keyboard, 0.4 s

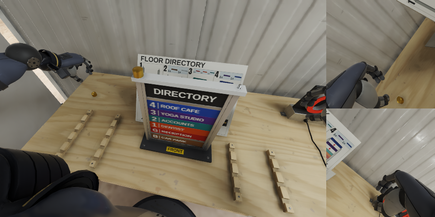R 431 308 257, 19 91 36, 16 -39 90, 24, tips 15 27 124, 24 66 125, 7 67 125, -10 40 67, -21 39 59. L -347 365 501, -9 95 30, -46 22 -86, 36, tips 15 -21 124, 24 -72 126, 6 -73 125, -10 -40 66, -21 -39 60. Base. Head 23 50. Camera 542, 0 76 65, 100 0 0

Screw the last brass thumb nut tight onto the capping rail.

R> x1 L> a27 f53 w36 k11 q10 l5 x1
